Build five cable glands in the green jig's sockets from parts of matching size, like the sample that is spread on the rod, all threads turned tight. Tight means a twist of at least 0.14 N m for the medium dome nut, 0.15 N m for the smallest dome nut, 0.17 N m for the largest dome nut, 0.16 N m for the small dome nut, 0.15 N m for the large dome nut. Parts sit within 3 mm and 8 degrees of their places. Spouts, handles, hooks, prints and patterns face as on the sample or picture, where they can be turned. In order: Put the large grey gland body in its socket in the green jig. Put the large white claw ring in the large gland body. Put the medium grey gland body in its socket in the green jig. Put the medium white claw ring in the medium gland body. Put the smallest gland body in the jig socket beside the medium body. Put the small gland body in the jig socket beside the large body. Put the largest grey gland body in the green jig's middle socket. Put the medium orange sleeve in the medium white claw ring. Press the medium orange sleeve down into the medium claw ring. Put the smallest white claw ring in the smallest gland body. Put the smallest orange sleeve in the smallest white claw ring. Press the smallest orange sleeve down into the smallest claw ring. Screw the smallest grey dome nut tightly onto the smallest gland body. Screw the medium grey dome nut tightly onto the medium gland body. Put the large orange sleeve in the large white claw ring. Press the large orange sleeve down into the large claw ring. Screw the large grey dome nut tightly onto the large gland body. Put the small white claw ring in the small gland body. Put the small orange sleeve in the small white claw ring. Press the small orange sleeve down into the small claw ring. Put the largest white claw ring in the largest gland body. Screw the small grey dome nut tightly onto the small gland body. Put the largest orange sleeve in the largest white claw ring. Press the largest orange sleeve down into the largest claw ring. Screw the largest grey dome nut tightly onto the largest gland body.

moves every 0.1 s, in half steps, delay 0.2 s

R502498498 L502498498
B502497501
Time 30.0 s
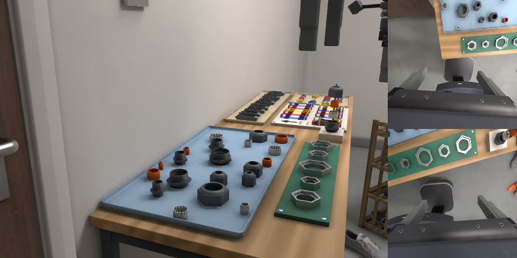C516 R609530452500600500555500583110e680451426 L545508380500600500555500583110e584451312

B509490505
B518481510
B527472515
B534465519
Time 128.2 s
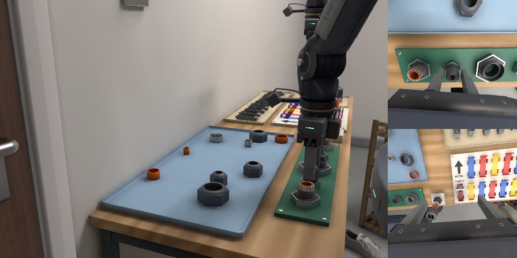C516 R593530541500600500540500592110e652452491 L561576425501600500519499598038e574452384

L502500498500392498500
L502500498500394498500
L500498498498396500500
L502498498498394500500e526498522
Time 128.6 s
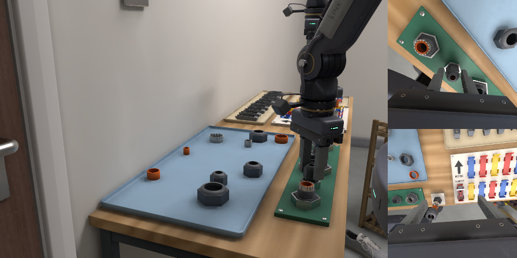C516 R593530541500600500540500592110e652452491 L561576425501600501451500587038e581451388

L502500500500394498500
L500500498500394498500
L500498498500400500481
L502498498500436500500
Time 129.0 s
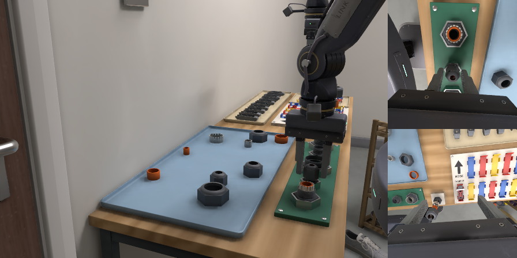C516 R593530541500600500540500592110e651451492 L561576425502600501404501527038e586451393

L502500498500474500500
hold
hold
hold
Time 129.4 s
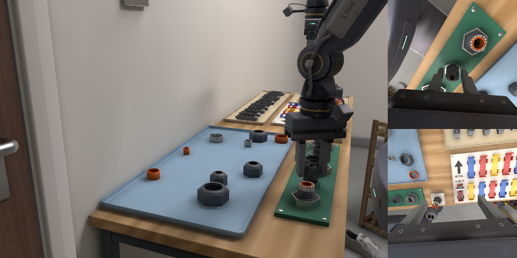C516 R593530541500600500540500592110e651451491 L561576425501600501401501486029e589451396

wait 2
L502498498500500500490
L502498498500508500500
L502500498500546500500
L502500498502584502500
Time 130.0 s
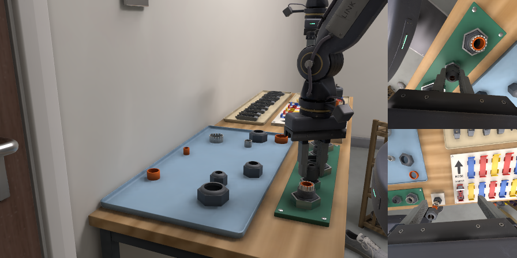C516 R593530541500600500540500592110e651451491 L561576425501600501401501487026e589451395

L502500498502604502500
L502500498502606500500
L502498498500606500500
L502498498500606500500
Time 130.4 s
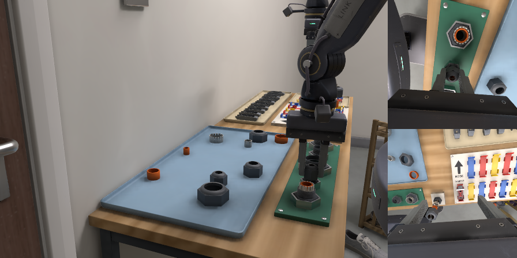C516 R593530541500600500540500592110e652451491 L561576425500600501412500548026e583451390

L502500498500608500500
L502500498502606500500
L502500498502606500500
L502500498502606502500
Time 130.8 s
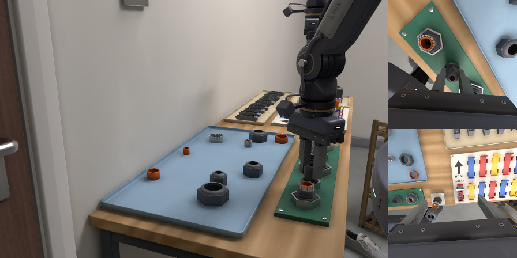C516 R593530541500600500540500592110e652451491 L561576425501600501484499599026e576452386

L502500498500604502500
L502500498500606502500
L502500498500606500500
L502500498500606500500
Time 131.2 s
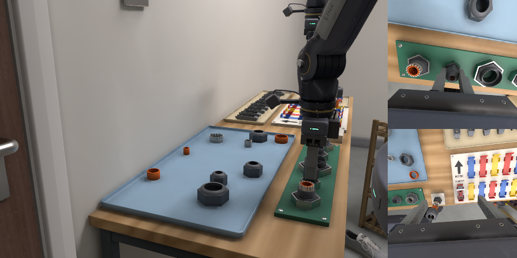C516 R593530541500600500540500592110e652451491 L561577425501600501552499586026e571453381

L502500498502606500500
L502500498502608502500
L502500498502608502500
L502500498500606502500
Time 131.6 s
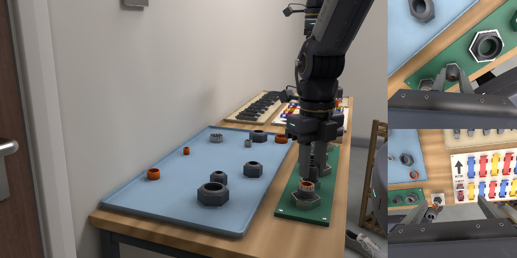C516 R593530541500600500540500592110e652451491 L561577425501600501599499512026e565455377

L502500498500608502500
L502500498500608500500
L502500498502606500500
L502500498502608502500
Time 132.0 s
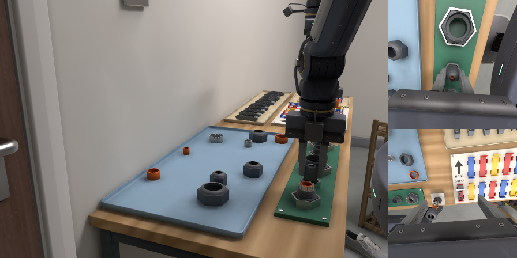C516 R593530541500600500540500592110e652451491 L561577425501600501584500446026e560458374

L502500498502608502500
L502500498500610502500
L502500498500608500500
L502500498502600500512
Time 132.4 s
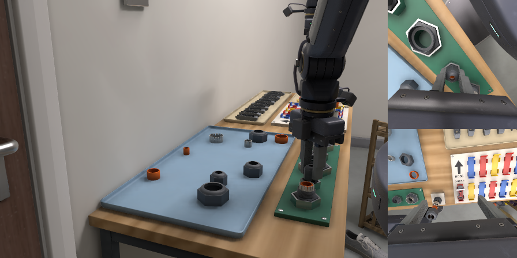C516 R593530541500600500540500592110e652451491 L561577425501600501519501402026e555461371

L502500498502562500500
L502500500500520500500
L502500500500504500500
hold
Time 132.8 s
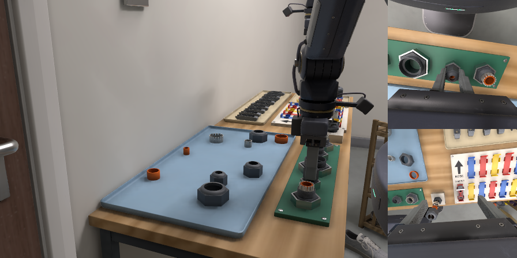C516 R593530540500600500540500592110e652451491 L561577425501600501462501408035e552463369

hold
hold
hold
L500500498500454500500
L500500498500410500500
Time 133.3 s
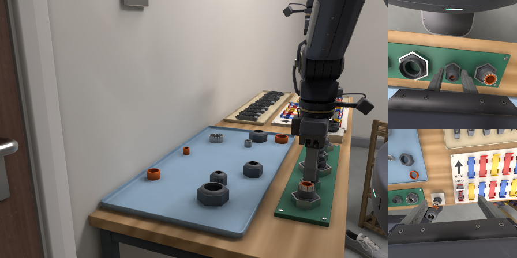C516 R593530541500600500540500592110e652451491 L561577425501600501465501406038e552463369

L502498498498394498500
L502498498498394498500
L502498500500392500500
L502498500500392500500
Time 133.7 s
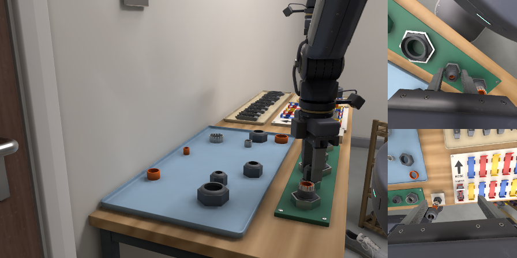C516 R593530541500600500540500592110e652451491 L561577425501600501532500405038e556460372

L502498498500394498500
L500500498498394498500
L500500498498396498500
L502498500500394498500
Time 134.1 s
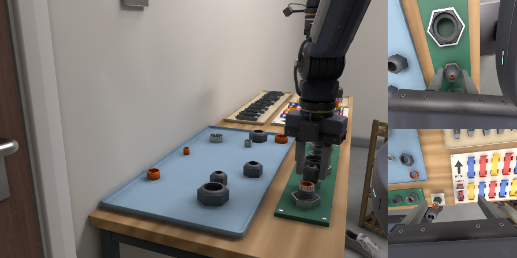C516 R593530541500600500540500592110e652451491 L561577425501600501595499467038e561457375

L502498498500394500500
L502498498498392500500
L502498498498392498500
L502500500500394498500
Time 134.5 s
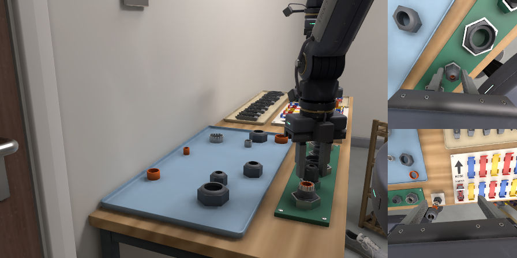C516 R593530541500600500540500592110e652451491 L561577425501600501589499545038e567454379

L500500498500394500500
L502498498498392500500
L502498498500394498500
L502500498500392498500
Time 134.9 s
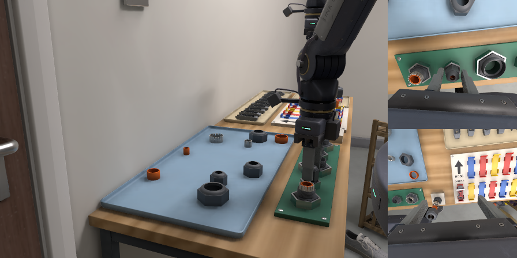C516 R593530541500600500540500592110e652451491 L561577425501600501539499592038e573453383

L502500498500394498500
L500498498498394500500
L500498498498396500500
L502500500500396500500e523498519
